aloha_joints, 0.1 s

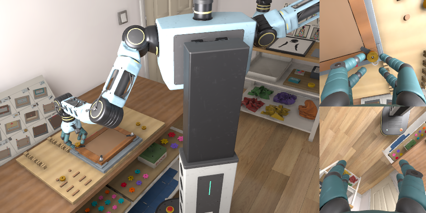R joints 19 115 -13 126 -66 83 118, 341 -369 425, 0 0 -100, 0 100 0, 112, tips 19 -66 131, 19 66 131, -19 66 131, -19 -66 131. L joints -42 24 45 98 45 -80 -97, 152 556 75, 1 0 -100, -48 88 -1, 30, tips 18 23 131, 19 -24 131, -19 -23 131, -19 22 131. Torso joints 831. Base. Camera -881 272 904, 83 -10 -55, -14 -99 -4
[-0.740, 0.421, 0.781, 1.710, 0.782, -1.394, -1.701, 0.27, 0.018, 0.023, 0.131, 0.019, -0.024, 0.131, -0.019, -0.023, 0.131, -0.019, 0.022, 0.131, 0.340, 2.005, -0.223, 2.203, -1.154, 1.446, 2.054, 1.00, 0.019, -0.066, 0.131, 0.019, 0.066, 0.131, -0.019, 0.066, 0.131, -0.019, -0.066, 0.131, 0.831, 0.000, 0.000, 0.000]

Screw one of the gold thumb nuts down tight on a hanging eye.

[-0.630, 0.325, 0.876, 1.691, 0.671, -1.486, -1.200, 0.26, 0.018, 0.023, 0.131, 0.019, -0.023, 0.131, -0.019, -0.023, 0.131, -0.019, 0.023, 0.131, 0.340, 2.005, -0.221, 2.202, -1.152, 1.448, 2.053, 1.00, 0.019, -0.066, 0.131, 0.019, 0.066, 0.131, -0.019, 0.066, 0.131, -0.019, -0.066, 0.131, 0.830, 0.000, 0.000, 0.000]
